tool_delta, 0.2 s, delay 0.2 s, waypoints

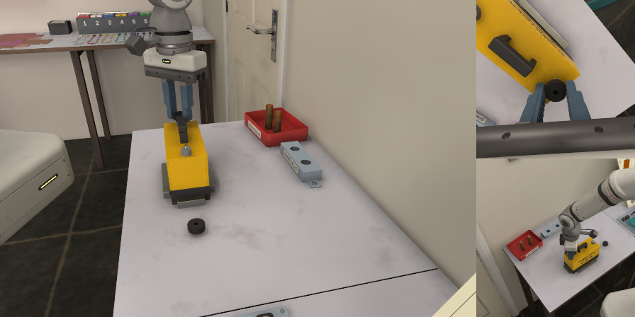R -118 247 631, -1 100 0, -88 -1 47, 26. Base. Camera 1182, 0 49 87, 100 1 0

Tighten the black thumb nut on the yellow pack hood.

R500500500501500530510 B500500500
